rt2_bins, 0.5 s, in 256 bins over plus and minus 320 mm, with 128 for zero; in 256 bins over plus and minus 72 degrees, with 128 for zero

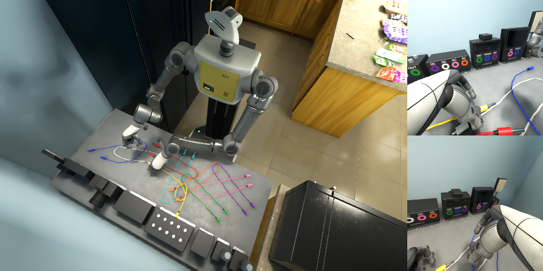R 560 -310 164, 26 27 -93, 71 -71 0, 10, tips 17 32 122, 18 70 124, 7 47 80, -11 44 71. L 575 -209 44, -1 -50 -87, -100 1 1, 10, tips 17 -32 122, 18 -69 124, 7 -47 81, -11 -43 71. Base. Camera 839 231 1229, -44 -18 -88, -44 90 4

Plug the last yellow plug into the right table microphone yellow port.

0 128 128 128 128 128 128 231 128 128 128 128 128 128 128 128 128 128 128 128 128 120 113 128 128 132 231 128 128 128 128 128 128 128 128 128 128 128 128 128 128 128
